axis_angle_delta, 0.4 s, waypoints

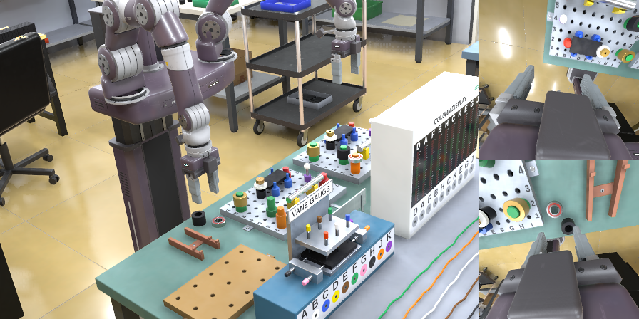R 383 -225 89, 0 1 -100, -1 -100 -1, 54. L 403 423 216, 0 0 -100, 0 -100 0, 94. Base. Camera 1440 -1142 892, -63 63 -46, 74 67 -10

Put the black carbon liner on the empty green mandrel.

right position: -1.7 -2.2 -3.6; rotation: -0.89 0.43 0.11 0.5
left position: 0.0 0.0 0.0; rotation: 0.95 0.30 0.02 0.1
base: 0.0 0.0 0.0
